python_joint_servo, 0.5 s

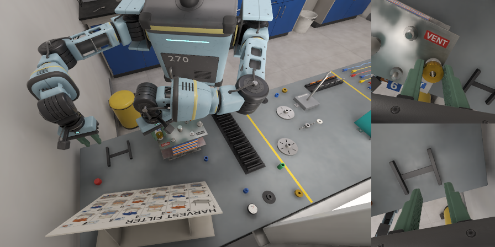R joints 108 50 -85 91 88 -92 15, 537 -311 159, 0 0 -100, 43 -90 0, 33. L joints 106 2 -83 82 84 -97 121, 465 -62 160, -1 1 -100, 66 -75 -2, 27. Torso joints 450. Base. Camera 783 121 726, -56 -13 -82, -18 98 -4
right.servo_j([1.885, 0.878, -1.486, 1.590, 1.535, -1.610, 0.266])
right.gripper.move(0.033)
left.servo_j([1.851, 0.026, -1.450, 1.423, 1.469, -1.687, 2.109])
left.gripper.move(0.027)
torso.move(0.450)
base.move(0.000, 0.000, 0.000)

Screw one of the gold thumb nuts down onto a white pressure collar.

right.servo_j([1.890, 0.878, -1.484, 1.592, 1.536, -1.613, 0.268])
left.servo_j([1.882, 0.026, -1.480, 1.419, 1.503, -1.665, 0.993])
left.gripper.move(0.000)
torso.move(0.449)
